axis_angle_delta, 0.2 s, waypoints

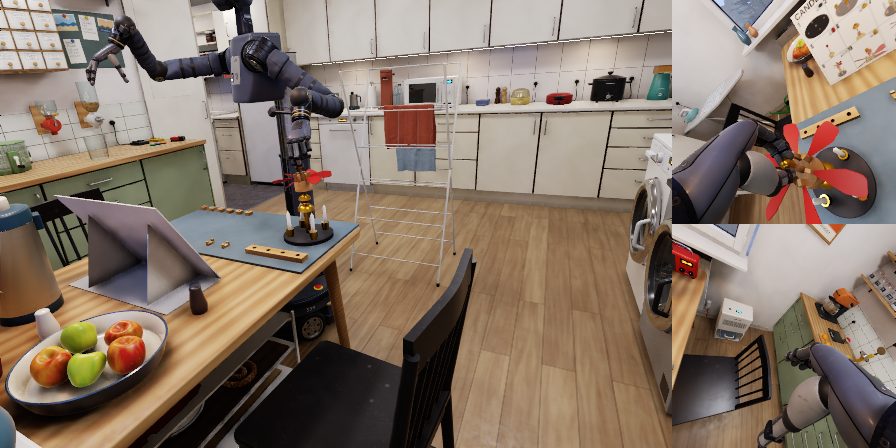R 607 -59 1314, 0 0 -100, 100 1 0, 96, tips 15 -12 123, 21 106 124, 4 106 125, -13 107 122, -28 104 102. L 158 649 1012, -8 6 -99, -67 -74 1, 8, tips 15 -36 124, 24 -59 125, 6 -59 125, -10 -43 56, -22 -42 51. Base. Camera 681 1790 1270, -46 -82 -35, -86 51 -7

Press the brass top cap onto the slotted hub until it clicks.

right position: 0.0 0.0 0.0
left position: -0.1 0.1 -0.6; gripper: 0.0; thumb: -0.1 -1.5 -0.5; index: -0.1 0.6 -0.2; middle: 0.0 0.9 -0.5; ring: 0.0 0.0 0.0; little: 0.1 0.1 0.1
base: 0.0 0.0 0.0
